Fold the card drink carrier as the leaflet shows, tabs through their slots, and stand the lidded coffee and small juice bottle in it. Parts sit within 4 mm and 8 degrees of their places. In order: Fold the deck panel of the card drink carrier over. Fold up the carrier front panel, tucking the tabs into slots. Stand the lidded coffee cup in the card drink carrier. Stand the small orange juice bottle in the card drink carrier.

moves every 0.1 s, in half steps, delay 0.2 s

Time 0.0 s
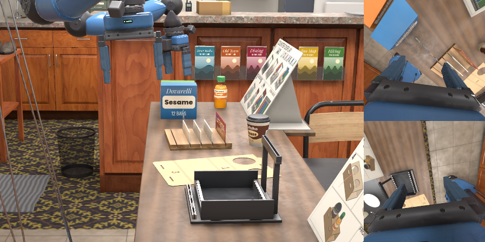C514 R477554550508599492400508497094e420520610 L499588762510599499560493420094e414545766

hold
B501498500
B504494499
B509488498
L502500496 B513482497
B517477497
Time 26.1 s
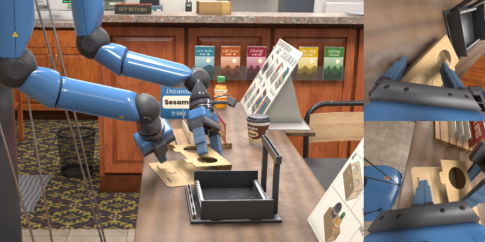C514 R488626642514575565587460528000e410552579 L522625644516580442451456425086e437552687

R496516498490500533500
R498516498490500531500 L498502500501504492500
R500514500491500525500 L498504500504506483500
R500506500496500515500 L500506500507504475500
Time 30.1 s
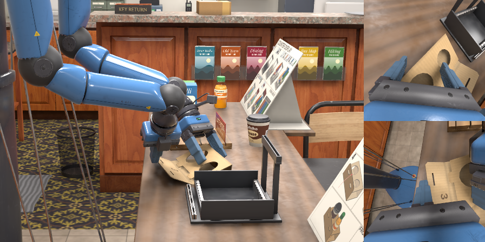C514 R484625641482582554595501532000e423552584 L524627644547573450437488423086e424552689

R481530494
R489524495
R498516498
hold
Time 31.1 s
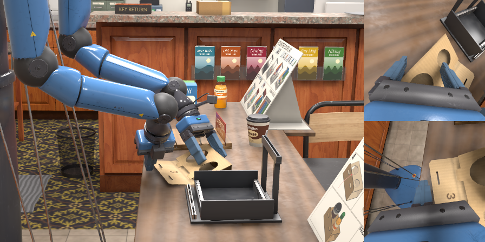C514 R480630640482582554595500532000e420552583 L524627644547573450437488423086e424552689

R515502506
R515498504500502498500
R512490503503500488500
R512482503509500475500
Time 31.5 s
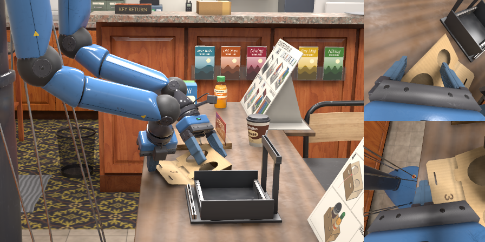C514 R482631641483582555595500530000e423552583 L524627644547573450437488423086e424552689

R515478504510500467500
R517476504510500463500
R519478506512502462500
R521480506512502464500
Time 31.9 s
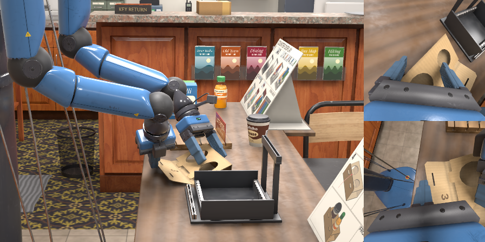C514 R483628641495581559594485530000e416552581 L524627644547573450437488423086e424552689

R521482506512500464500
R521484508512500462500
R521488508512500462500 L496504500500500504500
R519490506510500465500 L496500500499500508500
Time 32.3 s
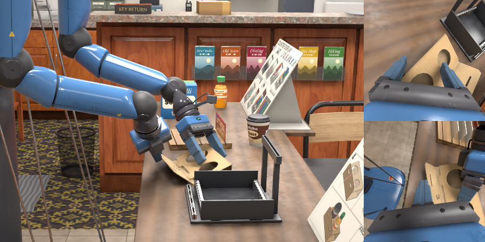C514 R486624642516574565587458527000e407552578 L524627644547573450437488423086e424552689

R517496504510500467500 L496498500496500519500
R517500504509500471500 L494496499493500527500
R512502503506502481500 L494496499492500531500
R508500503 L496496498492498531500
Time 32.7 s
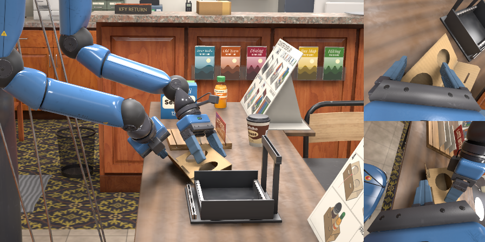C514 R490622643534562571572434522000e403551576 L523627644542575449438483424086e426552688

R506502503 L496496498492498533500
L496496498494498531500
R504500503 L496496498495496523500
R504500502 L498498498496496515500
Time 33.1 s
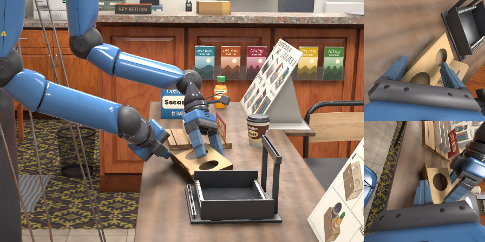C514 R492622644540557572566428520000e403551576 L522626644526579445443467425086e434552687

hold
L498500498
hold
hold
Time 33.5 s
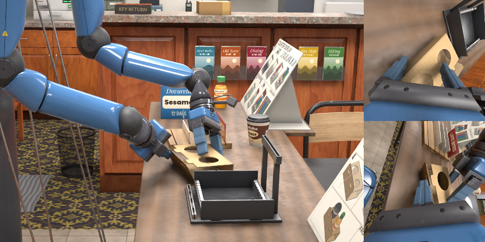C514 R492623644540557572566428520000e403552576 L522625644516580442450456425086e438552687

hold
R509500505 L498500500500496502500
R517498506 L496502500498494502500
R515496504
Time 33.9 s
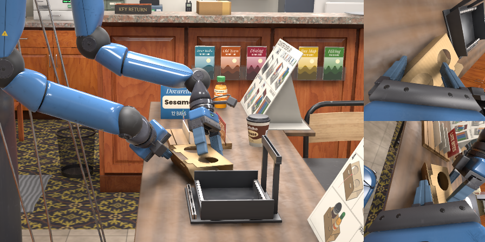C514 R492623644540557572566428520000e403552576 L522625644516580442451456425086e438552687

R508498503 L498504500
R506500503 L498504500500500502500
L498506500
R504500502
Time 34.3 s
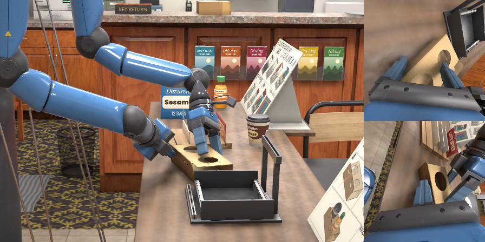C514 R495622645539557572566428520000e405552577 L522625644517580442452455425086e437552687

L496508500
hold
hold
L498506498
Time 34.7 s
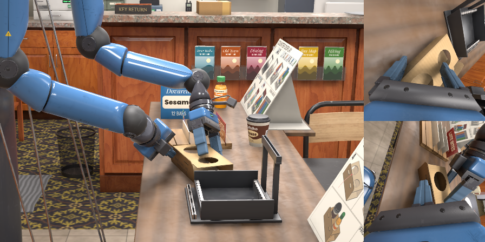C514 R495622645540557572566428520000e405552577 L522626644516580442452455425086e438552687

R504500502
R506500503
R511498505 L498504498
R513498505 L498502498
R513498505
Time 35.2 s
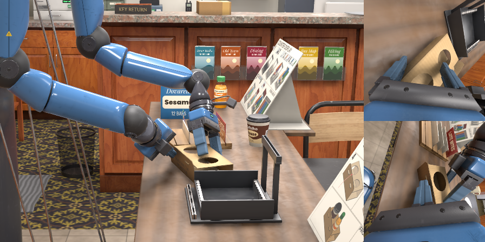C514 R495622645540557572566428520000e406552577 L522626644516580442452455425086e438552687

R511498505
R509498505
R508498503
hold
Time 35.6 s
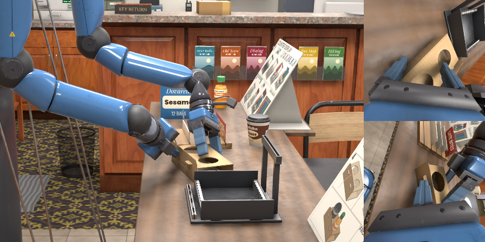C514 R498622646539557572567428520000e408552578 L522626644516580442452454425086e438552687

hold
hold
R498498500 L500494502500500502506
R490496497 L506484503
R479484494 L511464507
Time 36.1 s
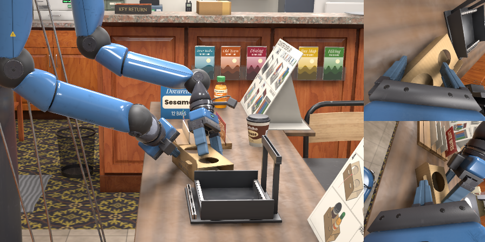C514 R498622646539557572567428520000e408552578 L522625644516580442452454425086e438552687

R475468493 L511446511
R481452496 L511438523
R492440499500500502540 L511438539502498498481
R498438502501502512540 L513438555503492496500
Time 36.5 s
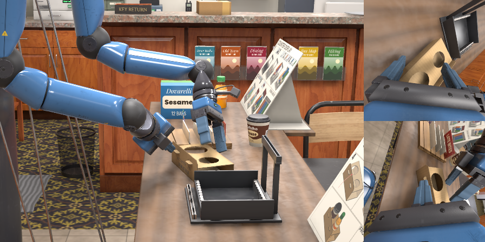C514 R494617644539557572567428520000e403551576 L525616646516580442453454425092e438552687

R506444503503508524540 L517438571505488495500
R531456506502516534540 L523438592509482493500
R556466511501524538540 L529442609511474493500
R572476511500526536540 L533454621511470493500
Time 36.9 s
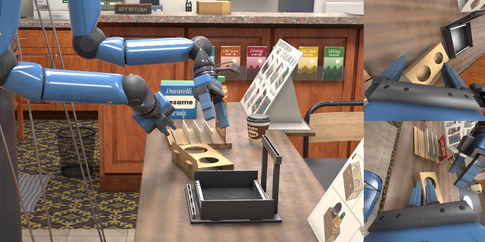C514 R494604645535561571576437516020e400551575 L527602660523581446457459420092e435552688

R576486511498526531540 L535466627511470495500
R578490511497526527538 L534476631514472496500
R578490511497528525500 L532484633514472496500
R578488509497528523500 L530490635512472497500
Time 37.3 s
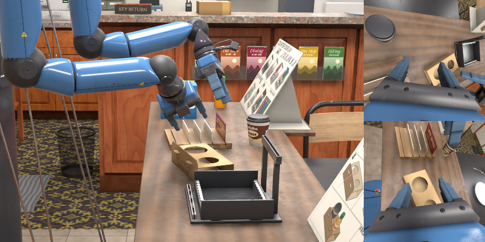C514 R510599647532570564591459500078e415552581 L534593687537583459474467409073e435552689

R578486509498528520500 L528492636512474497500
R578484509498528520500 L525494636514476496500
R577482507498530520500 L523494636514478498500
R577478505498532518500 L519492637514480498500
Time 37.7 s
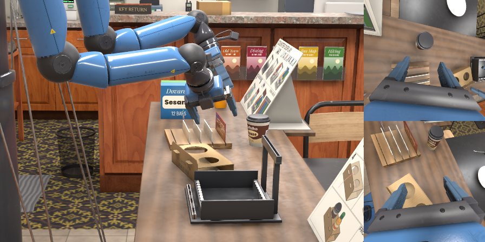C514 R528597650532576556595475480094e432551587 L540590716546585475492476403073e442551694

R575474503498532518500 L515492637516482498500
R573470501498534518500 L513488637518484498500
R570470498500536516500 L510482636518484498500
R566468496500536514500 L507478626516488500500
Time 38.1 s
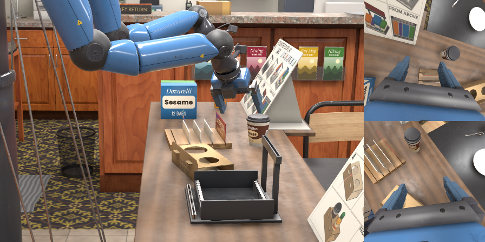C514 R545592651532582547590489458094e449545594 L543589746549587490505486401073e450549702

R558470493500534514500 L503478610516492500500
R541476493499526510500 L502480582512494501500
R526484495499516506500 L502486552508496501500
R514490496500508504500 L501490528506498499500
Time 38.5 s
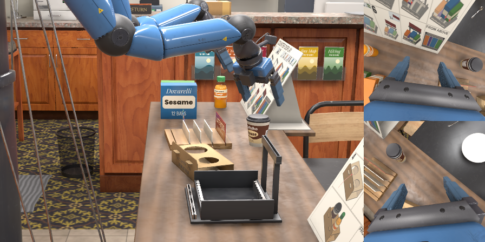C514 R559585650534586539577499436094e463537599 L544584772550587504513497401073e457544713

R506496497500504502500 L499494510
R500498498500502500500
L500498500
hold
